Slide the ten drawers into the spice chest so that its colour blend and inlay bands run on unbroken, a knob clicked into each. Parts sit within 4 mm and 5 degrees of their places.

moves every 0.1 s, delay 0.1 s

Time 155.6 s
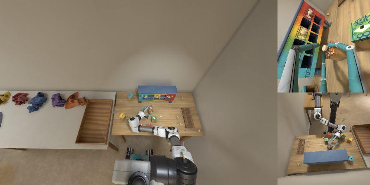C556 R530782385564536568475593474036t500476699i521512700m478513700e563729301

R494496493498499500500
R492494491494498499500i500503500m501501500
R492490492486495499500m501500499e510492507
R494486494477492498500i499498499m501498499e517486512
R499483499466486498500i499497499
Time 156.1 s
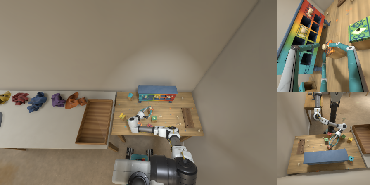C556 R528780382561542567477590464038t500476699i522515700m479514700e564729302

R503482503459480498500
R506482506455474500500i499498500
R506483507455470502500i499499500
R506485507456467504500
R506488508458464506500
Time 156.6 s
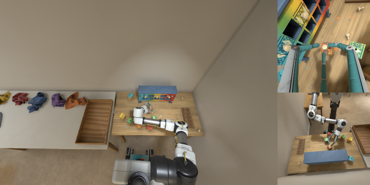C557 R528776382542578547499552414036t500476699i521512699m479512699e578717309

R507491508461461510500
R507493508464460513500
R507495507469463514500
R506497506475467514500
R503498504483475512500
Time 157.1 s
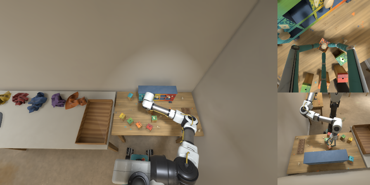C557 R530775384512599512547506412036t500476699i521512699m479512699e590701315

R502498503489483509500
R501499501494491505500
hold
hold
hold
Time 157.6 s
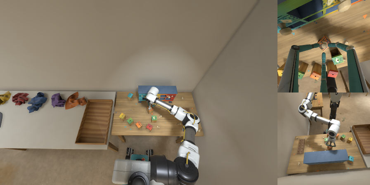C557 R530775384500600500563500422036t500476699i521512699m479512699e591696316

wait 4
Rt500503500i498499500m502499500
R499500498t500508500i493496500m507496500
R500501498t500512500i490494500m510494500
R500502498t500511500i490494500m510494500
R500502499t500505498i494496498m506496498
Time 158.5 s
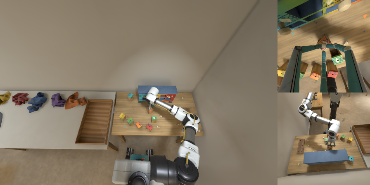C557 R530775384500600500563500422016t500487700i512507700m487508699e591697316

R500502499t500518493i478487490m522487490
R500502499t500500501i499500500m501500500
R500503499t500511496i485492494m514492494
R500505499t500506498i491495497m508496497
R499506499t500498501i503502501m497502501
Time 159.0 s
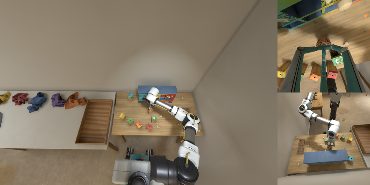C557 R530777384500600500563500422000t500495697i504502697m495502697e591697316

R498507499t500500501i499499500m501500501
R498508499t500501500
R499509498t500505498i494496498m506496498
R499512498
R499513498
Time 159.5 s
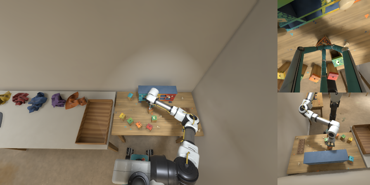C556 R530778385500600501563501422001t500494698i506503698m494504698e591698317

R499514498m506496498
hold
hold
R500502498t500502500
R500493498t500497501i499498500m501498500
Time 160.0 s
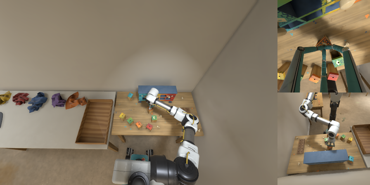C556 R530779386500600501563501422001t500495697i506504698m493505698e590698318

R500491498500500501500t500489501i508504501m492503501
R499491497502501501500t500483502i514508502m486508502
R499494496504501502500i513508501m487508501
R499497496505501502500m493504501
R500499496505501502500t500498500
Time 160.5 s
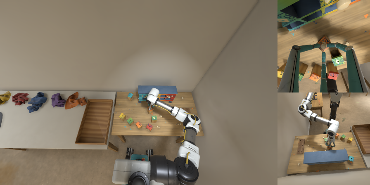C557 R530777384499600503562503422032t500477700i519511699m481511699e593698315

R500499497505502502500
R500500497504502502500
R499501498504502501500
R499505498503501501500
R499509499
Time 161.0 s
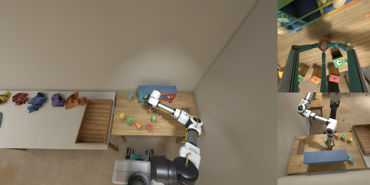C557 R530777384496599510560510421035t500476700i521512699m479512700e597699311

R499511500502500501500
R498511500
R498508500
hold
hold
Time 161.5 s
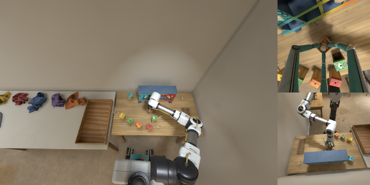C557 R530781384495599512560512421035t500476700i521512699m479512700e597701310

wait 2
Rt500506500i496498501m505497500
Rt500512500i491495501m510494500
Rt500512500i490494500m511494500
Rt500504498i495497498m505497498
Rt500510495i487493494m513492494
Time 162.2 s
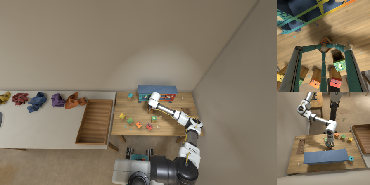C557 R530782384495599512560512421019t500485700i515508700m486508701e597701310

Rt500517492i478487489m522487489
Rt500520493i475486489m525485488
Rt500518493
Ri476485489
Rm525486489
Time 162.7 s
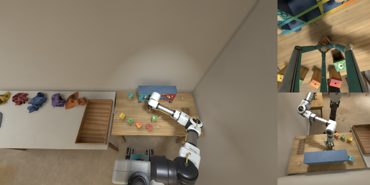C557 R530782384495599512560512421016t500487698i513508699m487507699e597701310

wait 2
R499497499
R499493499
R500487498
R501480497503501499500
R504475495507503499500
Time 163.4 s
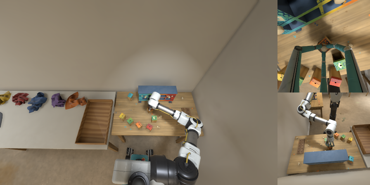C557 R530780384495599512560512421016t500487698i513508699m487507699e597701310

R508472491512504499500
R513474487518507499500
R516480483524508499500
R518486481529510499500t500517494m526486488
R519490480531510500500
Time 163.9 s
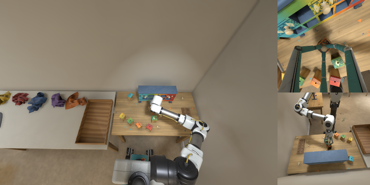C557 R535770382498595531555527421016t500487698i513508699m487507699e607700302

R519492481532510501500
R520494483533510502500
R520496485534509502500
R520498486534508502500
R520500487534507503500
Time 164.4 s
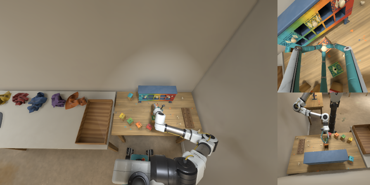C556 R544765378505570571542563435016t500487698i514508699m487508699e617708280

R520502489535507503500
R521503491535506504500
R520503494535505504500
R520503497533503504500
R518504501531502504500
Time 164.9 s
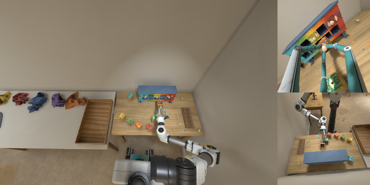C556 R554764376512528595533589470016t500487698i514508699m487508699e618715264

R515503505526501504500
R510502509521500503500
R507500510514500502500
R503499509
R501498507
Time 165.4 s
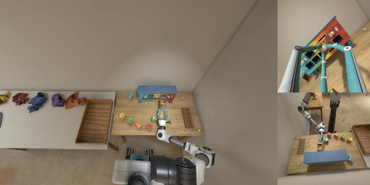C556 R561763378513493599528596503016t500487698i514508699m487508699e613721263

hold
hold
hold
hold
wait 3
Rt500516495
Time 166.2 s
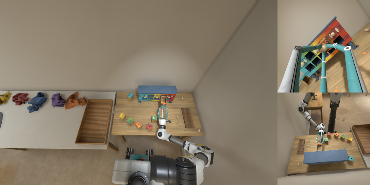C556 R562763380513491599528596505016t500487698i514508699m487508699e612722264

hold
R499499499501500500500
hold
hold
hold
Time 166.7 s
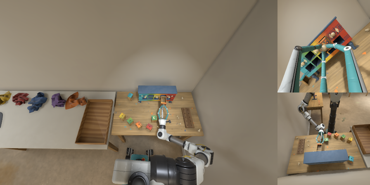C556 R562763380513490599527596506017t500486698i514508699m487507699e612722264

R499497501
R499496503
R499495505
R499497506
R499498506
R499499505
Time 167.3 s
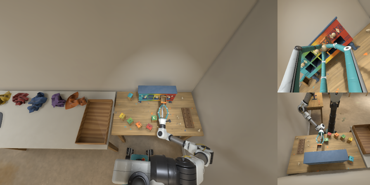C556 R562762382513490599527596506017t500486698i514508699m487507699e612722265

R497499504
R496499503
R496498502
R497498503
R499498504500499500500
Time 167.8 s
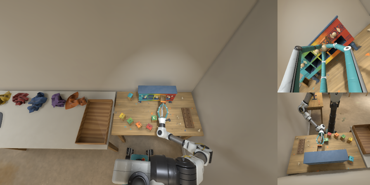C556 R561762384513490599527596506017t500486698i514508699m487507699e611722266

R501499505500498500500i475486488
hold
R501499501
hold
R499498499
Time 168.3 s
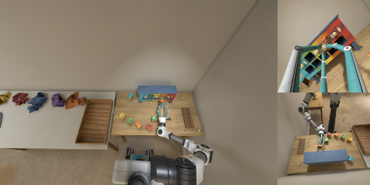C556 R561762386512490599527596506016t500486698i513508699m487507699e611722267

hold
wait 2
R503498504501497500500
R506499511501494500500
R509499521500493500500e509486513
R509501529500493500500
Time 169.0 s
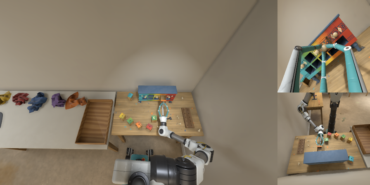C556 R563762388508490599527596508016t500486699i513508699m487507699e612720268

R506499536500495500500
R503500537
R501499532
R500499524500499500500
R499498516
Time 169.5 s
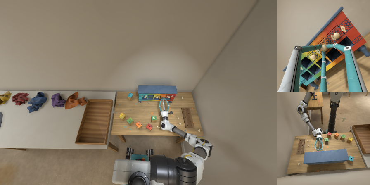C556 R565763402502490599526596509016t500486699i513508699m487507699e611718276

R499498509
R499498505
hold
hold
R499498499
hold
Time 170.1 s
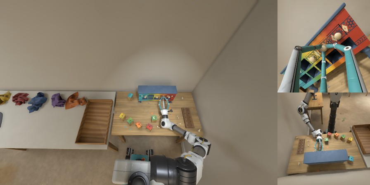C556 R565763406502490599526596509016t500486699i513508699m487507699e609718278

hold
Rt500509497i487493495m513493494
Rt500501500i500500501m500500501
Rt500499500i501500500m499500500
Rt500498500i501500500m499500500
Rt500498499i501500499m499501499
Rt500498500i502501500m498501500
Rt500494501i505503500m494504500
Rt500494501m495503500
Rm497502500
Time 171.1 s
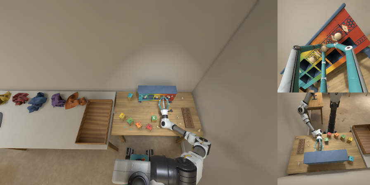C556 R565763406502490599526596510027t500481699i518510699m483510699e609718278

Rt500498500
hold
R498500499
R498500497
R498500494
R500499490498501499500
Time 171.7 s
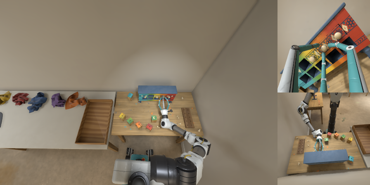C556 R564763406502490599526596510035t500476699i521512699m480512699e609718278

R501500485496503498500
R504501480491505496500
R507503476487508494500
R510504475481511492500e515493482
R513506476476514490500e512493486
